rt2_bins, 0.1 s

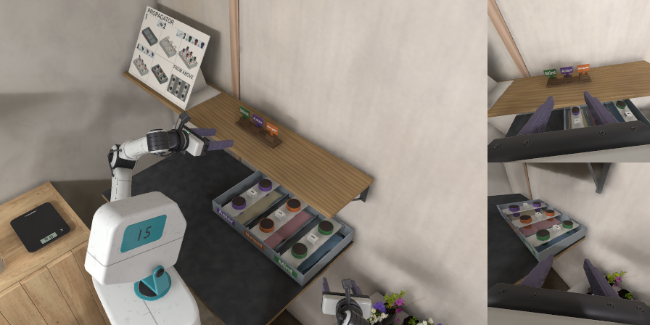R 566 -249 1018, 54 62 -57, 75 -66 0, 76. L 477 273 1304, 89 13 -43, 14 -99 0, 76. Base. Camera -77 -660 2153, 43 61 -66, 82 -57 -1

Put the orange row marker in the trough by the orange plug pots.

0 128 128 128 128 128 128 104 128 128 128 128 128 128 103 128 128 128
